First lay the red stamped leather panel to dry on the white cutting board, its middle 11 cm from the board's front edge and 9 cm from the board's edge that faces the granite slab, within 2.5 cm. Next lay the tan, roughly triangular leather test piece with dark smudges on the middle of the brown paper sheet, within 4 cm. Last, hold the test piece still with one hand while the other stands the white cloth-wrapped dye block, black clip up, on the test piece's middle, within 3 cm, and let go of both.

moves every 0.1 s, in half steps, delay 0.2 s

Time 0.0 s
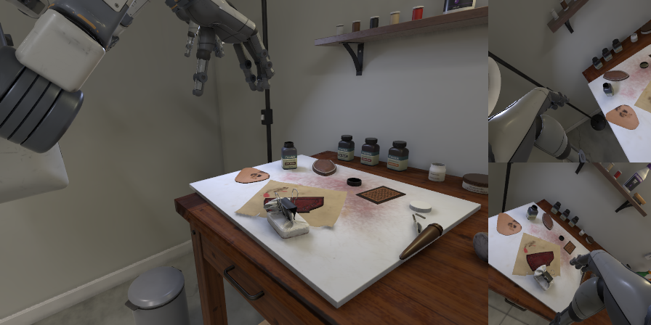C517 R490504370500600500580500560096t515488623i521606624m504606625r487607622l472604602e442504319 L469480473500600500419500441096t515512623i521394624m504394625r487393622l472396602e390463474

hold
R500504500 L500504500
R500516500e500516500 L500516500e500516500
R500530500e500530500 L500530500e501532498
R500544500e500544500 L500544500e499542502
R500552500e503556502 L500552500e498546509
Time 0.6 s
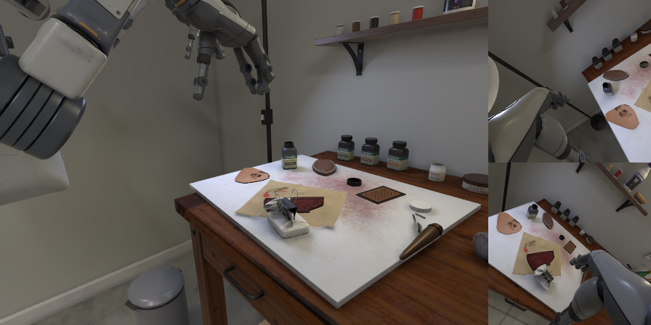C517 R490508370500600500580500560096t515488623i521606624m504606625r487607622l472604602e442507319 L469484473500600500419500441096t515512623i521394624m504394625r487393622l472396602e390467474

R500548500e502548501 L500546500e498542506
R500538500e500538500 L500540500e500538500
R500540500e500540500 L500540500e500540500
R500538500e500538500 L500538500e500540500
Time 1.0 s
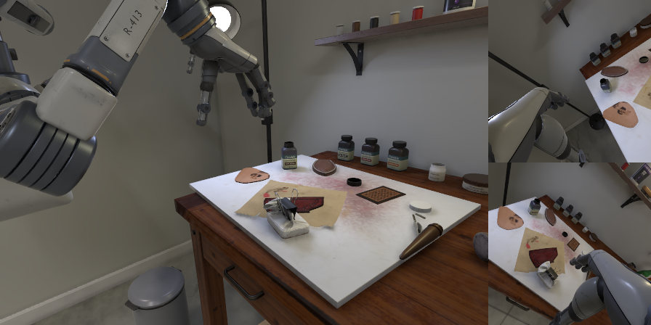C517 R491517370500600500580500560096t515488623i521606624m504606625r487607622l472604602e442516319 L469493473500600500419500441096t515512623i521394624m504394625r487393622l472396602e389474475

R500536500e500536500 L500538500e500538500
R500538500e500540500 L500540500e500540500
R500538500e500538500 L500536500e500538497
R500534500e497530498 L500532500e500536493
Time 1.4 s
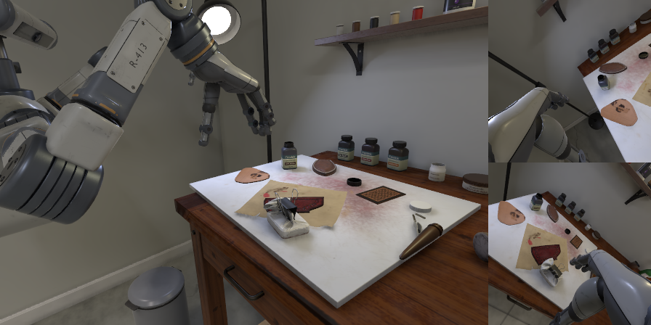C517 R491527370500600500580500560096t515488623i521606624m504606625r487607622l472604602e442527319 L469503473500600500419500441096t515512623i521394624m504394625r487393622l472396602e389485476

R500520500e495516496 L500520500e503528490
Re497504498
hold
hold
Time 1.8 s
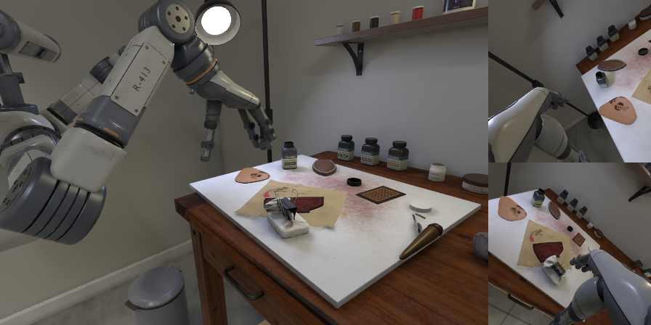C517 R491532370500600500580500560096t515488623i521606624m504606625r487607622l472604602e442531319 L469508473500600500419500441096t515512623i521394624m504394625r487393622l472396602e390491474

L500502500
R500502500
Rt520490495i501511495m500514497r499514495l497507495
Rt519482491i502508496m500519494r497518492l496505496
Rt517481489i502508496m500519493r497518491l495505497
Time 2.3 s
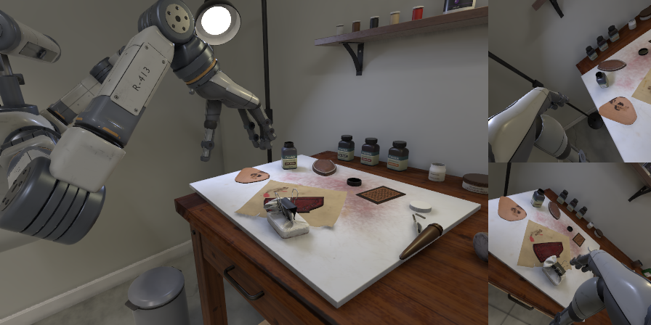C517 R491532370500600500580500560096t519486623i521608624m504609625r487610621l471605602e442531319 L469508473500600500419500441096t515512623i521394624m504394625r487393622l472396602e390491474

Rt513488491i502508496m500518491r498517489l496505496
Rt514495494i501508496m501515492r499512492l497505496
Rt514499496i501508496m501512493r499508494l498505496
Rt514500495i501507495m500508495l498505496
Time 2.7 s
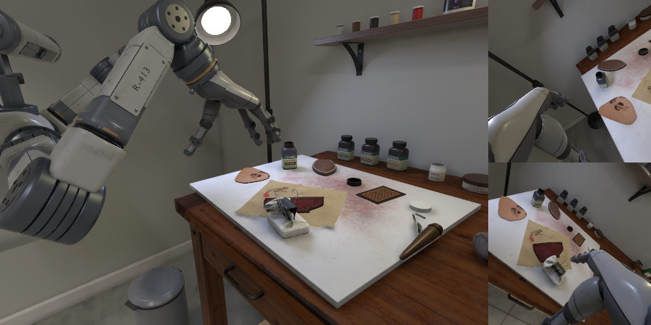C517 R491532370500600500580500560096t542468611i523616620m504634615r484633608l467610599e442531319 L469508473500600500419500441096t515512623i521394624m504394625r487393622l472396602e390491474

Rt517501494i501507496m500506497r500501499l498505496
Rt516501493i501507495m500505497l498505495
Rt514501494i500507495m500505497l498505495
Rt515502492i500507495m500505497l498505495
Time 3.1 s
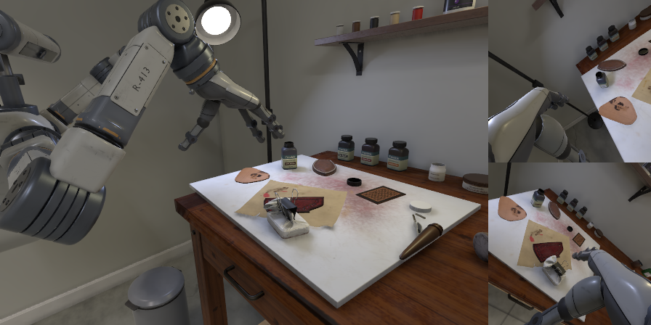C517 R491532370500600500580500560096t562469605i524622616m504644609r484636606l465615595e442531319 L469508473500600500419500441096t515512623i521394624m504394625r487393622l472396602e390491474

Rt515502491i500507495m500504497
Rt517501487i501507495m500503497l499505495
Rt516503486i501507494m500502498l499504495 Lt519510495i501489495m500486497r499486495l497493495
Rt515502485i501507494l499504495 Lt519518491i502491496m500481494r498482492l496495496
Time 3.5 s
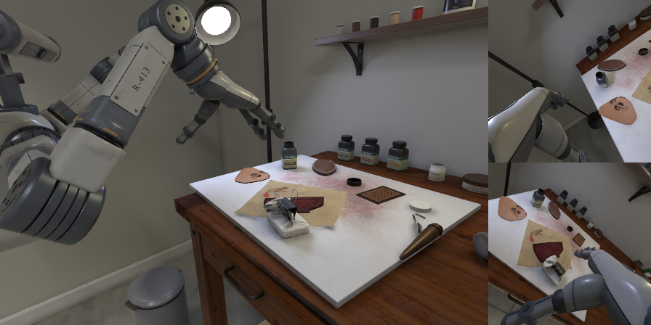C517 R491532370500600500580500560096t581475596i524628612m504649606r484636606l463619590e442531319 L469508473500600500419500441096t515512623i521394624m504394625r487393622l472396602e390491474

Rt512501485i501506494l498504495 Lt517519489i502492496m500481493r498482491l495495497
Rt510503488i501506494 Lt513512491i501492496m500485493r498488493l496495496
Rt511505487l499503496 Lt513505494i501492496m500490496l497495496
Rt509505489i500505496 Lt513501496i501492496m500493497l498495496
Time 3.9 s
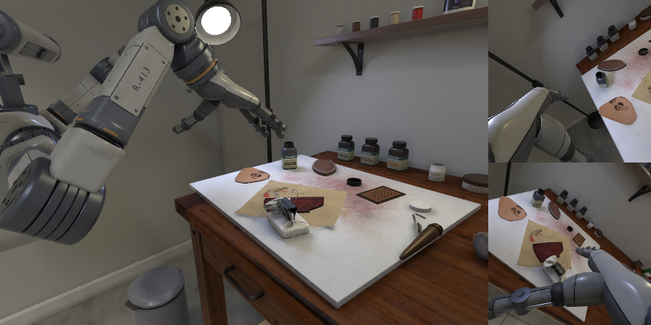C517 R491532370500600500580500560096t599478578i525633608m504651604r484636606l462624585e442531319 L469508473500600500419500441096t536531613i523387621m504372618r485373612l467391599e390491474

Rt509505488 Lt512500497i501492495m500494498l498495496
Rt509505484i500502497 Lt512500496i501492495m500494498l498495496
Rt508506483i500499500l499501498 Lt513499495i500492495m500495498l498495495
Rt507504481 Lt517499492i500493495m500497498l498495495
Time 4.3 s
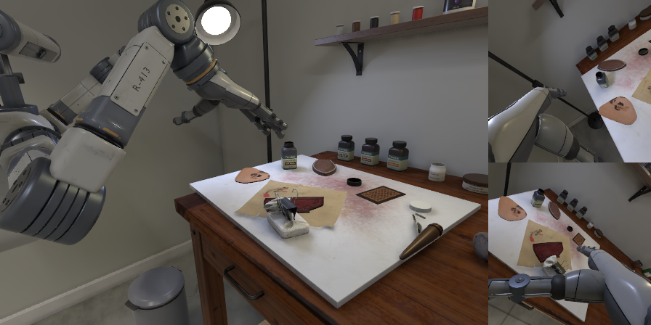C517 R491532370500600500580500560096t612490565i525637604m504651604r484636606l462624585e442531319 L469508473500600500419500441096t553531609i524377616m504362615r485370611l465386596e390491474

Rt505504482 Lt516498492l498495495
Rt504505485l499502497 Lt513498493
Rt504507484 Lt514497492l499495495
R503504502 L502506497t512497492l499496495
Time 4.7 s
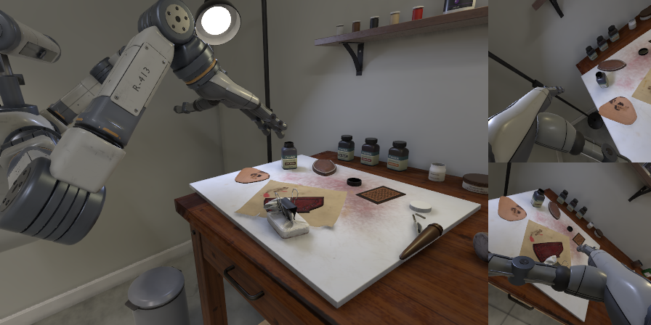C517 R491532370500600500580500560096t620496542i525636605m504651604r484636606l461623585e442531319 L469508473500600500419500441096t572530599i524371611m504359613r485370611l463382591e390491474

R507512510499496502500 L509520489500504500500t512497491l499496495
R514524518499492502500 L516538479501508498500t513497488l498496495
R522534527496488502500 L522558471501514496500t511497491
R528544536495484504500 L528572464501518496500t510496491l499497496
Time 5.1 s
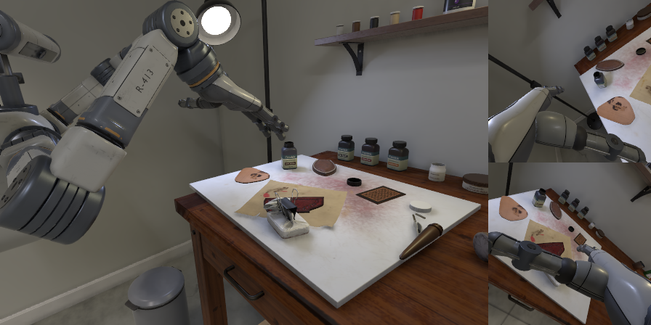C517 R492534372499600500578501562096t623504533i525636605m504651604r484636606l461624585e442530319 L471512470501600500418501443096t588526588i524370611m504359613r485370611l462378587e390492476

R532550544495480504500 L532580459501520496500t510496489
R535556547495476504500 L533584454501524496500t511496485
R535558547494474505500 L533584454501526496500t510495487
R535560550494474505500 L534584456502526494500t509495487
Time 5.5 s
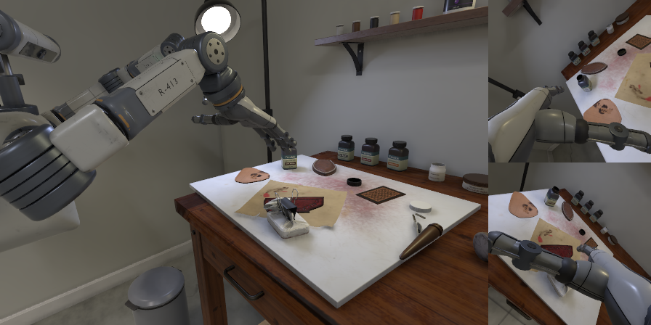C517 R497544379497600495570506571096t623504533i525636605m504651604r484636606l461624584e441522319 L477527463504600501411504455096t600521577i524370611m504359613r485370611l462376585e392498479

R532564547496476505500 L534584456502526494500t508494487
R528566542496476505500 L533584454501526496500t508493484
R523568533496478505500 L533584454501526496500t507493483
R516566525498484503500 L532584459502524494500t506493486
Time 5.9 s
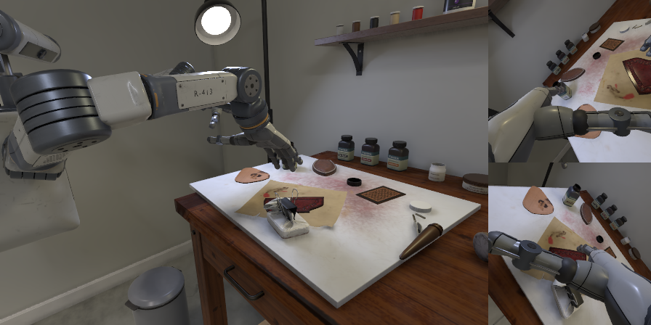C517 R505559390493599488553514584096t623504533i525636605m504651604r484636606l461624584e447507330 L485548451508600501403508476096t613512558i524370611m504359613r485370611l462376585e398510480

R509556515500490500500 L529588459502524494500t504494488
R505544506l500501499 L525588464501522496500t504494487
R500532503500500500500 L521588473501520496500t503494487
R500522500 L515582481501516496500e506560495
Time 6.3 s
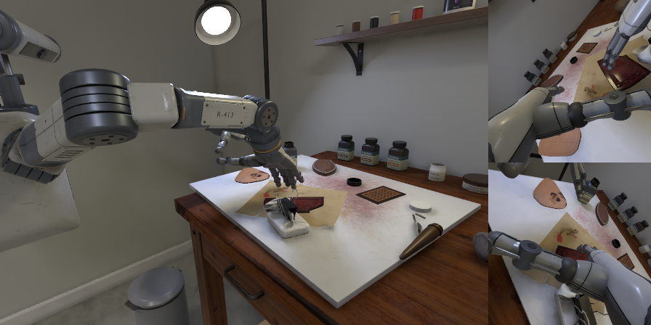C517 R507572393493599486546515588096t623504533i525636605m504651604r484636606l461624584e452509336 L491567442511599500401511494096t620503541i524370611m504359613r485370611l462375584e402521476

R500510500e502502501 L507566490500510497500e504556498
Re500504497 L504548495e501538498
Rl500500501 L501536498
L500526500501500498500
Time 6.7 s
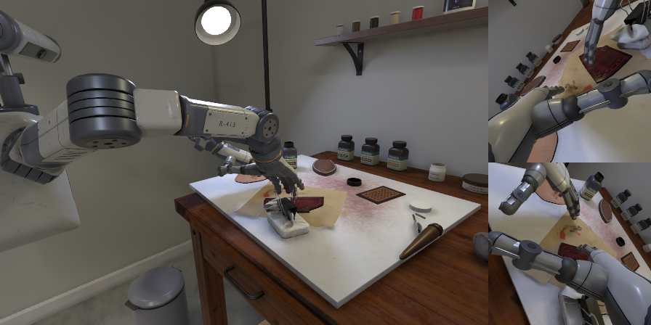C517 R507574393493599486546516587096t623504533i525636605m504651604r484636606l461625583e452509336 L493582439513599499401513503096t622498532i524370611m504359613r485370611l461375583e404532475

Rl501499501
hold
hold
L500500500
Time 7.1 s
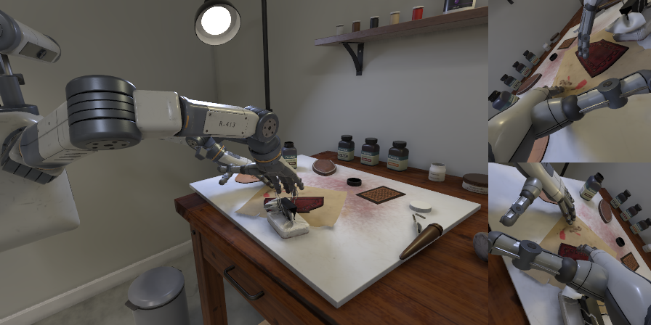C517 R507574393493599486546516587096t623504533i525636605m504651604r484636606l462624584e452510336 L493585439514599500401514503096t622498532i524370611m504359613r485370611l461375583e404534475

R500504500
R500508500
R500512500
R500512500
R500512500
R500512500
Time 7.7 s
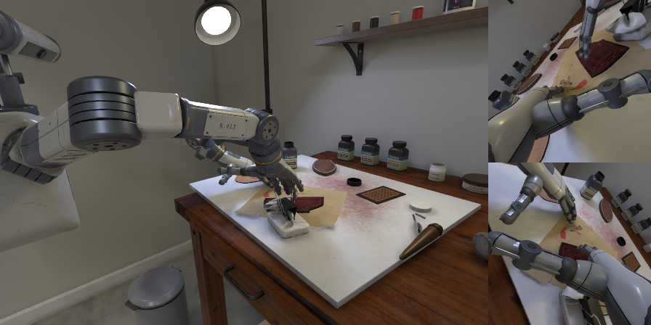C517 R507576393492599486546516587096t623503533i525636605m504651604r484636606l462624584e453510336 L493585439514599500401514503096t622498532i524370611m504359613r485370611l461375583e404534475

R500512500
R500512500
R500510500
R500510500
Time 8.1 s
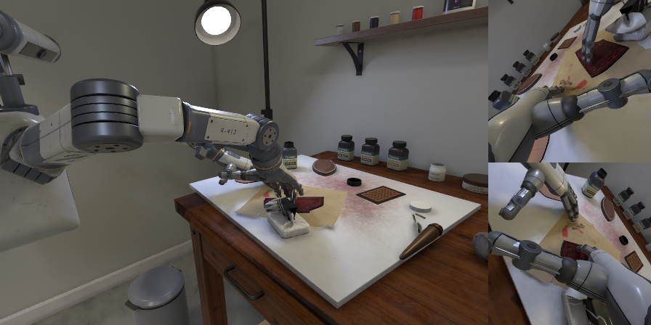C517 R507579393492599486546516587096t623503533i525636605m504651604r484636606l462624584e453511336 L493585439514599500401514503096t622498532i524370611m504359613r485370611l461375583e404534475

R500498500m500499502
Rr500500501
Rm500497504
Rm500498502
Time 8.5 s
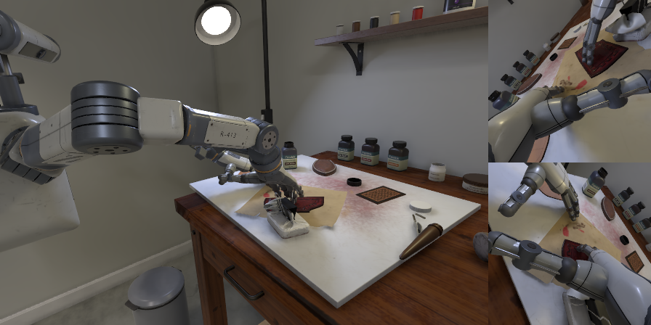C517 R507579393493599487546515587096t623503533i525636605m504651604r484636606l462624584e453511336 L493585439514599500401514503096t622498532i524370611m504359613r485370611l461375583e404534475

hold
Rm499501497
Rm499503496 L500504500
R500504500m499502496 L500510500
R500504500m500500499 L500512500
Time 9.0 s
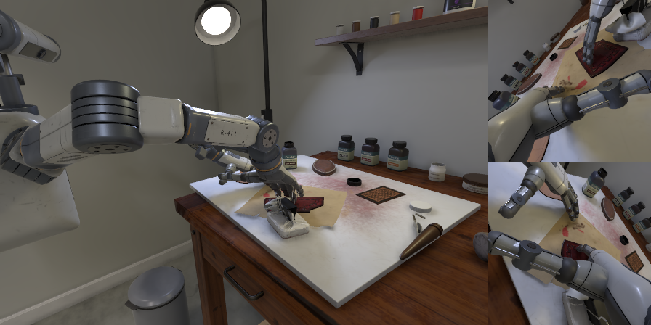C517 R507579393493599486546515587096t623503533i525636605m504651604r484636606l462624584e453511336 L493585439514599500401514503096t622498532i524370611m504359613r485370611l461375583e404534475

R500504500m501498502r500500499 L500514500i501499499
R506504502r500502497 Li502496497
R515504509m501499502r500503496 Li503494494
R526502515499502502500i500500501m500497504r500501498 Li503494494
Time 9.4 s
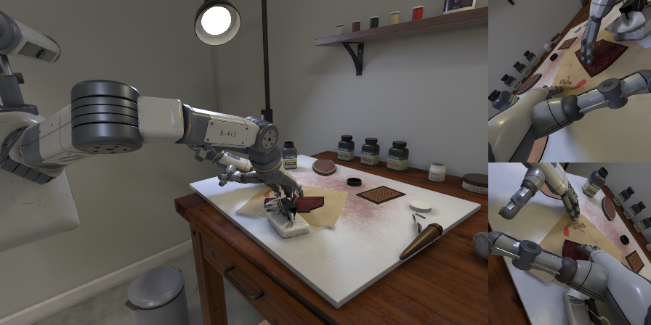C517 R507580393493599486546515587096t623503533i525636605m504652602r484637605l462624584e453511336 L494586439516599500401516503096t622498532i524369610m504358611r485369610l461375583e403535475

R538502516499504502500i499497504m500495507r500499501 Li500499499
R546502513499504502500i500498503m499494508r500497503 Li499501501
R549504502499504502500i500499500m499494507 Li498502502
R547506491497506500500i500503497m498494505 Li499502502
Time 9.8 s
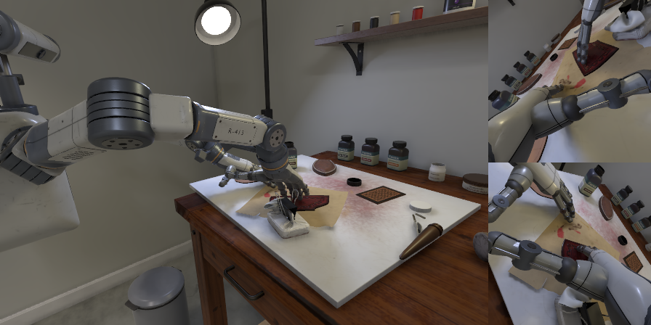C517 R514579396492599487548515587096t623503532i525635606m505651605r484638604l462624584e457511344 L494586439516599500401516503096t622498532i526367608m504357611r485368609l461375583e403535475

R542508482497506500500i500506494m497504495
R533508477i500505495m495506492
R523508480i500502498m495506493
R513500490499506502500m496506492
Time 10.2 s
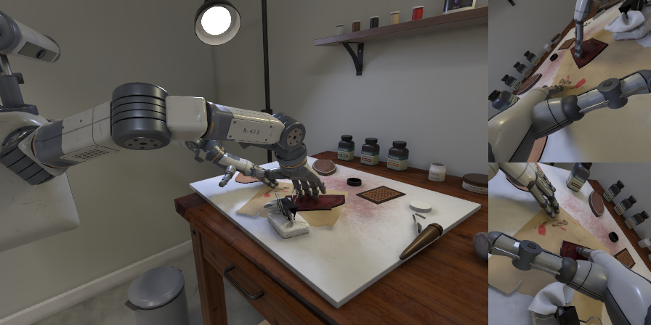C517 R523579395493599487550515585096t623503532i525636605m505650606r484636606l462624584e460514349 L494586439516599500401516503096t622498532i525368609m503357611r484368610l461375583e403535475

R501490498499510502500i501503497m499506492r501500501 Lm501502502
R494484505497516500500i501505495m502506492
R486484512497526500500i501502498m504501499r500500501
R481490515500532500500i500499501m503497504
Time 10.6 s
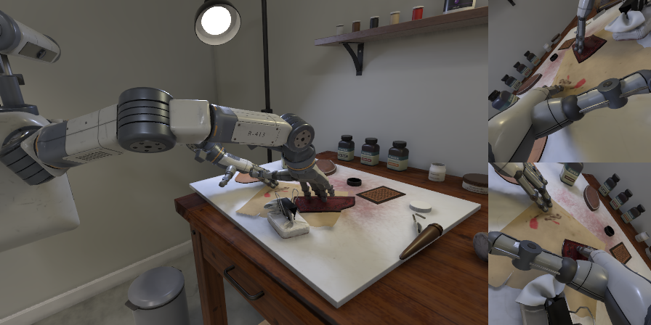C517 R525578393491599487555516582096t623503532i525637604m501657598r484637606l462624584e460513349 L494586439516599500401516503096t622498532i525368609m503357611r484368610l461375583e403535475

R479494514500532500500i500497503m502495506
R479498514500532500500m501496505
R479498517500534500500m500496504
R481500518500534500500
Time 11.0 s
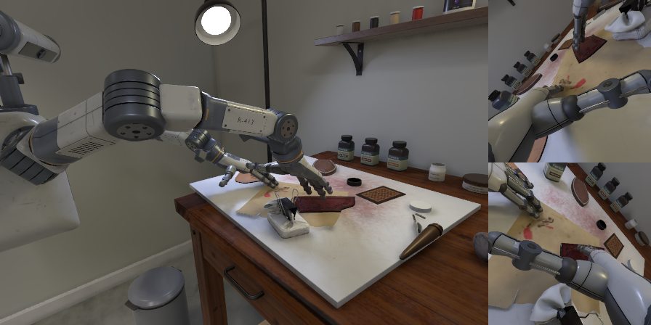C517 R520576396489599489572516567096t623503532i526637604m504654601r484636607l462624584e457506347 L494586439516599500401516503096t622498532i525368609m503357611r484368610l461375583e403535475

R481500518500534500500
R483502519500534500500
R485504519500534500500
R490506520502532501500e497480530
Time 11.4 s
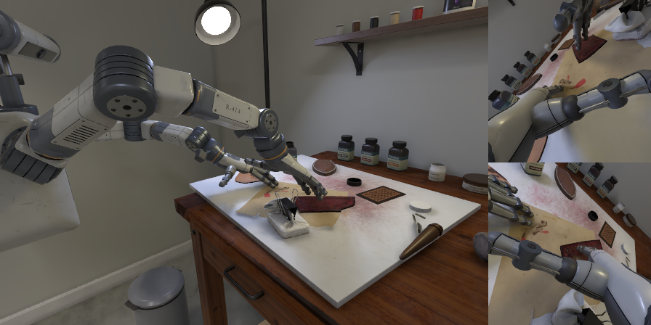C517 R516576400486599492587516547096t623503532i526637605m504651604r484636607l462624584e455498352 L494586439516599500401516503096t622498532i525368609m503357611r484368610l461375583e403535475

R493508522502532501500e501490528
R494510521500528500500e503496525
Re502498514
hold
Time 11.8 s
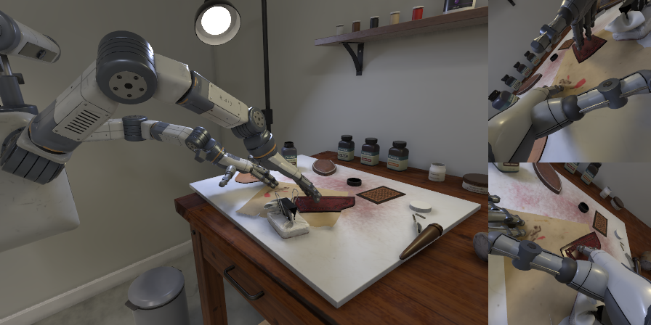C517 R513577404485599496596516525096t623503532i526637605m504651604r484636607l462624584e454495358 L494586439516599500401516503096t622498532i525368609m504357611r484368610l461375583e403535475

hold
R507506508502504501500
R512510514502508501500e510512513
R510512510e511516506
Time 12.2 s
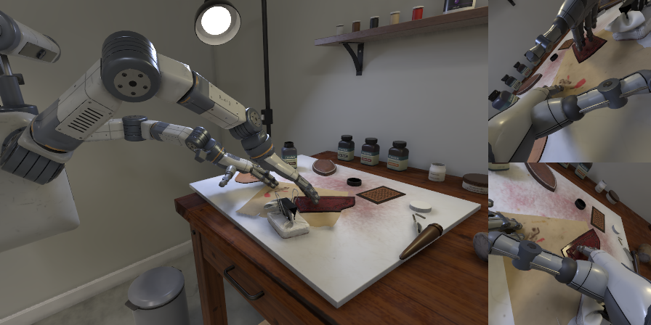C517 R513578405485599497597516521096t623503532i526637605m504651604r484636607l462624584e455495360 L494586439516599500401516503096t622498532i525368609m504357611r484368610l461375583e403535475

R506508502500502500500e506514495
R507504490500502500500r500500499e505512486
R514504478500504500500m500499501r500502497e505514481
R520504467m500499502r500504495e504518475
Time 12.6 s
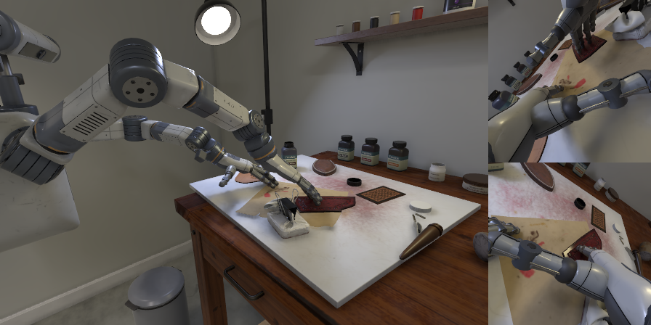C517 R515579407485599497597516518096t623503532i526637605m504651604r484637606l462624584e457498359 L494586439516599500401516503096t622498532i525368609m504357611r484368610l461375583e403535475

R525502461500506503500m500498502r500500499e504520475
R528502456500508503500m500498503r500498502
R527502455500508500500m499497503
R528504454500506500500m499496503
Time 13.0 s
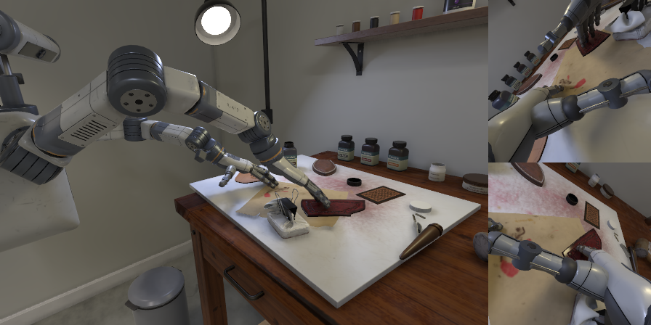C517 R520579400484599498598516514096t623503532i526637605m505651604r484638603l462624584e457501354 L494586439516599500401516503096t622498532i525368609m504357611r484368610l461375583e403535475

R529504452499506502500m498499500
R525504448m497500499
R520502445499498502500e497512478
R517502445499492502500m497500500
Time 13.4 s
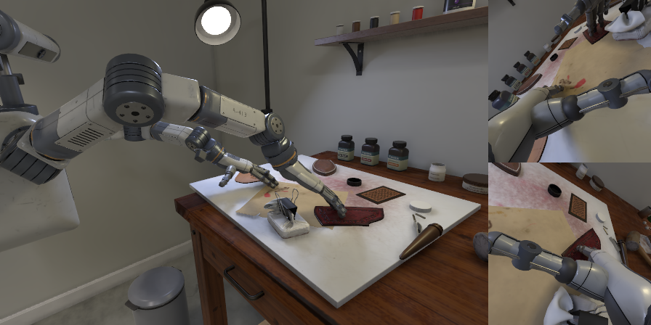C517 R526579389485599499598515510096t623503532i526637605m504651604r484636606l462624584e457505350 L494586439516599500401516503096t622498532i525368609m504357611r484368610l461375583e403535475

R512502449502490501500m499499501
R508502460502490501500m501499502
R505502471499492502500m503498503r500499501
R504502485m504497504
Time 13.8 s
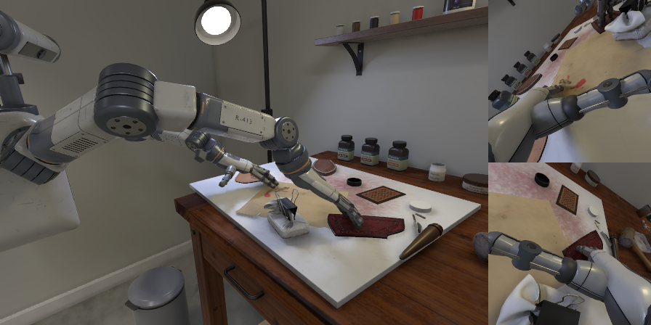C517 R529580378485599499598515515096t623503532i526637605m502651603r484636606l462624584e456508343 L494586439516599500401516503096t622498532i525368609m504357611r484368610l461375583e403535475

Rm503496504
Rm501496504
Rm498497503
R498502499m496497503
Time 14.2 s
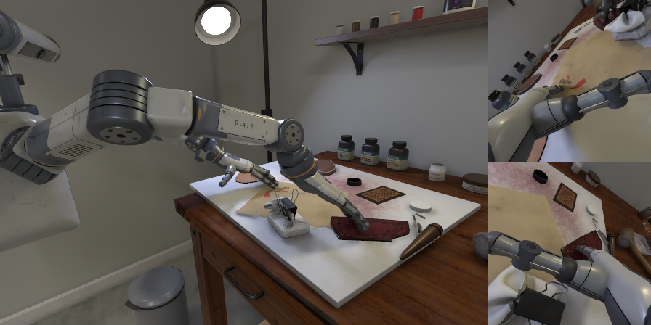C517 R530579375485599497597515518096t623503532i526637605m507651605r484636606l462624584e456509342 L494586439516599500401516503096t622498532i525368609m504357611r485368610l461375583e403535475

R497490498500494503500m494498502 L497512500
R495478494500486503500m494498501 L497516500e500514497
R488482493500478500500m498501499r500501500 L497516500
R480492493500472500500m502502498 Li499503502m501503503
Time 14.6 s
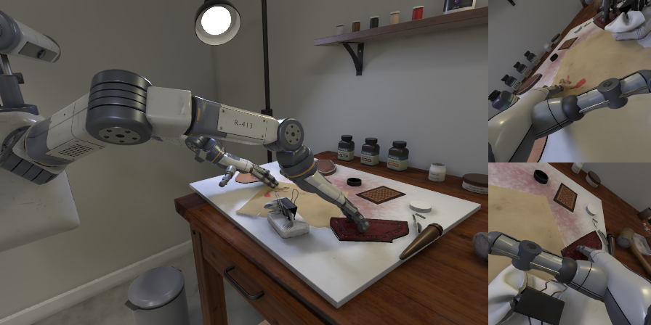C517 R529578374484599497596516521096t623503532i526637605m502649607r484636607l462624584e455509340 L494586439517599500401517503096t622498532i525368609m504357611r484368609l461375583e403536476

R480500490500470500500m504502498 Li499502501
R482502491500468500500
R483504492499468502500 Li499505503m501505505
R486508492499470502500 Li500503502m502508506
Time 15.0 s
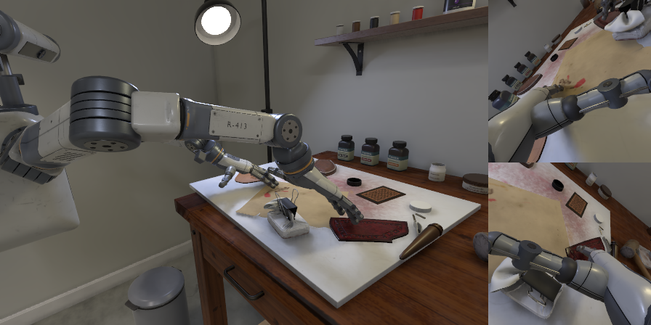C517 R525576372486599494590515541096t623503532i526637605m503650605r484637606l462624584e452512334 L494586439517598500402517503096t622498532i524368609m504357611r484368609l461375583e403536476

R493518492500478500500 Li500502502m502510508
R499526492500486500500 Lm503512508
R501520473500484503500 Lm503512508
R501508453500476503500
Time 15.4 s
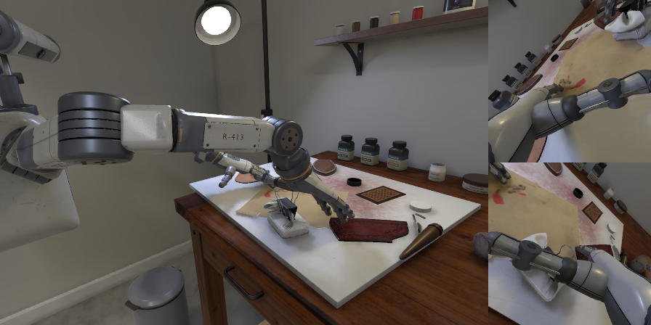C517 R522578371487599491580516558096t623503532i526637605m504650605r484637606l462624584e451515331 L494586439518598500402518503096t622498532i524369609m504357612r485368610l461375583e403536476

R499504436499470502500r500501498 Li501502502m503512508
R496504426499466502500m501498503r499504495 Lm503513508
R490504427499464502500m501497504r499505493
R483504437499466502500m501495505r500500499 L496514499i500503502m503514508
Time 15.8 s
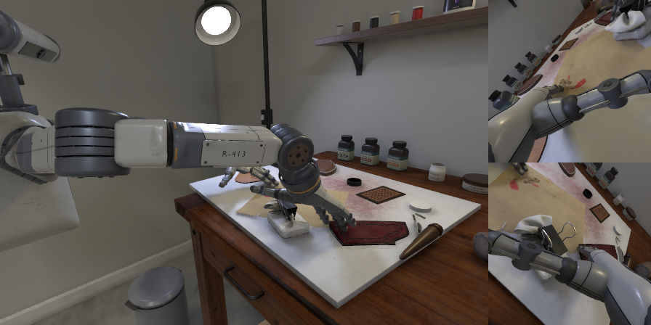C517 R522580360489599489567515572096t623503532i526637605m504652603r484638605l462624584e450520328 L494586439518598500402518503096t622498532i525369610m504358612r485369610l461375583e403536476

R474502445499474502500m500494506r500496504 L496500499i500501501m502514509e501504496
R467502452499480502500m500493506 L493482502i499499499m500513509
R463504459496486502500 L485468516500496507500i499499499m499509507
R462504464496490502500m499495504 L475462539501494506500m497500501
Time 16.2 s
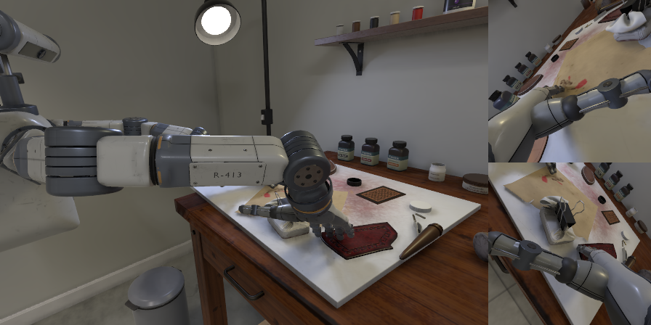C517 R518580346493599488550515586096t623503532i526637605m505650605r483638604l462624584e447524324 L494585439517599500401517503096t622498532i525371611m506364616r485369610l461375583e403536476

R468504473m500497502 L464470560499492504500m498491494
R477504480498496503500m500499501 L454486573499490504500i501497498m499490493
R487504490m501501500 L449496579499488504500
R495504496496500502500m502499503 L452498576500490503500m500496497
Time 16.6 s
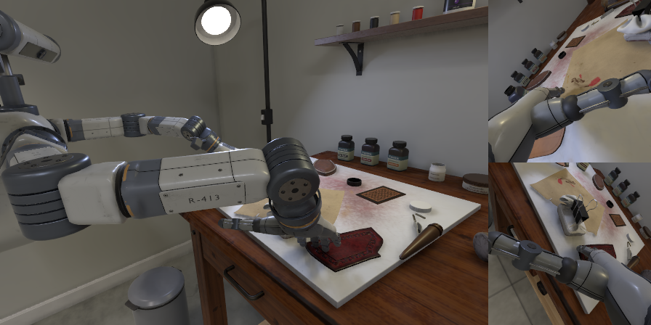C517 R512580340494599487544514589096t623503532i526637605m503649606r483637605l462624584e441531318 L487578449514599500401514498096t622498532i524373613m504364617r485369610l461375583e396532487

Rm503498503 L459506567500492503500i500499499
Rm504497503r501499501 L468516551500494503500
L482524529500496503500
Rm504499500 L494526511
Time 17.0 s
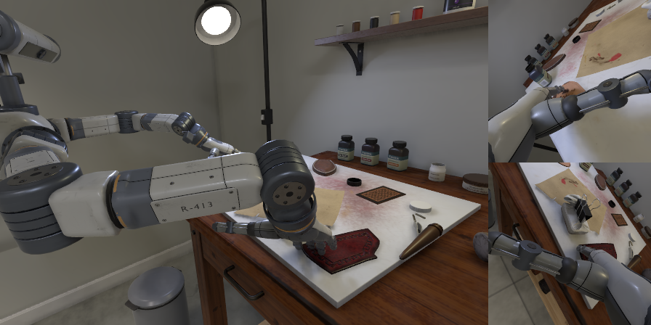C517 R511580339494599487543515589096t623503532i526637605m504652605r483637605l462624584e441532318 L477579465512599501401512490096t622498532i524370611m504359613r485369610l461375583e386532497

Rm502499500 L499518502
Rm501499500r499499501
Rm499497501r498499501
Rm498497503
